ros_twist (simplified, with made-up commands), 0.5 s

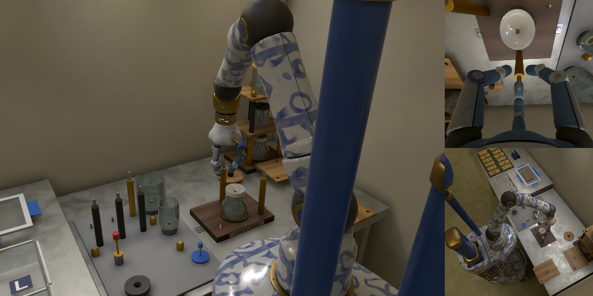R 502 -87 142, 3 -1 -100, 55 83 1, 29, tips 0 -23 146, 19 11 147, -19 11 146. Base. Camera -299 462 676, 75 -51 -43, -55 -84 3

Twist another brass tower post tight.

twist: {linear: {x: 0.000, y: 0.001, z: 0.000}, angular: {x: -0.03, y: 0.03, z: 2.08}}
gripper: {position: 0.013}
thumb: {thumb_x: 0.000, thumb_y: 0.013, thumb_z: 0.000}
index: {index_x: -0.014, index_y: -0.008, index_z: 0.000}
middle: {middle_x: 0.010, middle_y: -0.006, middle_z: 0.000}
cmd_vel: {linear: {x: 0.000, y: 0.000}, angular: {z: 0.000}}
